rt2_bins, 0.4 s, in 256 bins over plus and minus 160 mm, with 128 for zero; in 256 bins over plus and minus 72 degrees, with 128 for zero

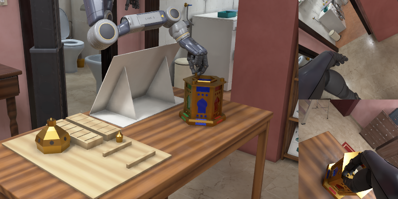R 513 -192 175, 0 0 -100, 88 -48 0, 3, tips 12 37 123, 23 50 123, 6 61 126, -10 43 56, -22 41 51. L 243 549 354, 0 0 -100, -50 -86 0, 96, tips 15 12 123, 21 -106 124, 4 -106 125, -13 -107 122, -28 -104 102. Base. Camera 283 -1621 553, 3 94 -33, 100 -3 1

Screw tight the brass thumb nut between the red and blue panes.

0 128 128 131 128 128 137 234 122 113 133 129 132 129 129 143 134 128 127 128 128 128 128 128 128 128 128 128 128 0 128 128 128 128 128 128 128 128 128 128 128 128 128 128 128 128 128 128
